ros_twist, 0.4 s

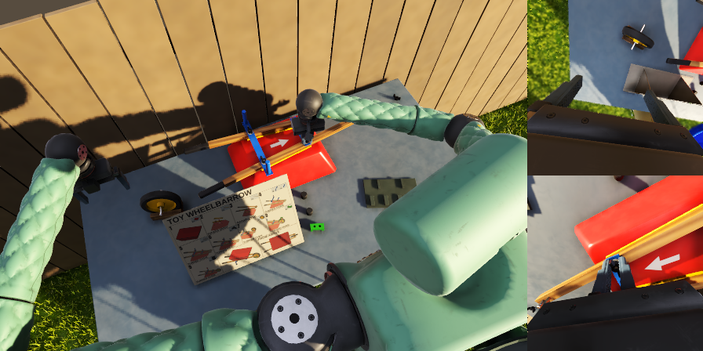R 721 -69 160, 0 1 -100, 17 99 1, 15. L 628 602 403, 0 0 -100, 0 -100 0, 110. Base. Camera -5 283 1303, 49 -11 -87, -35 -93 -8

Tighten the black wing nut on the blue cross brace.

right_twist: {linear: {x: -0.002, y: -0.001, z: 0.000}, angular: {x: 0.01, y: 0.00, z: -0.02}}
right_gripper: {position: 0.034}
left_twist: {linear: {x: 0.000, y: 0.000, z: 0.000}, angular: {x: 0.00, y: 0.00, z: 0.00}}
left_gripper: {position: 0.110}
cmd_vel: {linear: {x: 0.000, y: 0.000}, angular: {z: 0.000}}
